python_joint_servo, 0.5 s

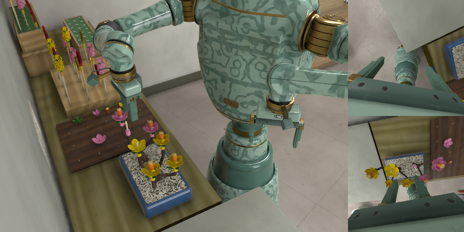R joints 85 30 -67 94 135 -138 135, 491 -144 330, 0 0 -100, -37 -93 -1, 42. L joints 107 60 -108 143 -122 97 -103, 294 222 261, 0 0 -100, 41 -91 0, 110. Torso joints 387. Base. Camera 1011 473 949, -59 -51 -63, -62 79 -6
right.servo_j([1.491, 0.518, -1.177, 1.638, 2.356, -2.407, 2.360])
right.gripper.move(0.042)
left.servo_j([1.867, 1.051, -1.883, 2.501, -2.125, 1.697, -1.799])
left.gripper.move(0.110)
torso.move(0.387)
base.move(0.000, 0.000, 0.000)

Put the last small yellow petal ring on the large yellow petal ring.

right.servo_j([1.308, 0.899, -1.065, 2.023, 2.374, -2.380, 2.208])
left.servo_j([1.865, 1.051, -1.885, 2.500, -2.128, 1.695, -1.799])
torso.move(0.388)
